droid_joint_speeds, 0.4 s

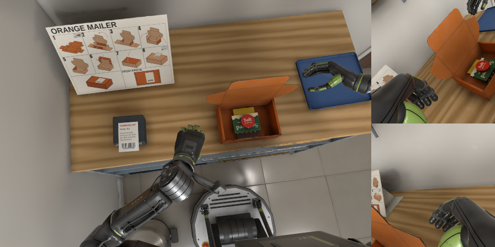R joints 76 57 -75 80 125 -42 19, 593 -203 204, -9 83 -56, 100 9 -2, 43, tips 15 18 125, 21 76 125, 4 76 125, -13 77 122, -27 79 109. L joints 60 71 -33 134 77 -80 35, 403 229 248, 12 -6 -99, -91 40 -13, 39, tips 15 -20 124, 21 -74 126, 4 -74 126, -12 -74 122, -27 -76 110. Torso joints 438. Base. Camera 284 279 1026, 24 -4 -97, -11 -99 1

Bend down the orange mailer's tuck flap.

[0.00, 0.00, 0.00, 0.00, 0.00, 0.00, 0.01, 0.55, 0.000, 0.000, 0.000, 0.000, 0.000, 0.000, 0.000, 0.000, 0.000, 0.000, 0.000, 0.000, 0.000, 0.000, 0.000, 0.57, -0.83, -0.47, -0.25, -0.60, -0.39, 0.52, 0.58, 0.000, 0.000, 0.000, 0.000, 0.000, 0.000, 0.000, 0.000, 0.000, 0.000, 0.000, 0.000, 0.000, 0.000, 0.000, -0.002, 0.000, 0.000, 0.000]
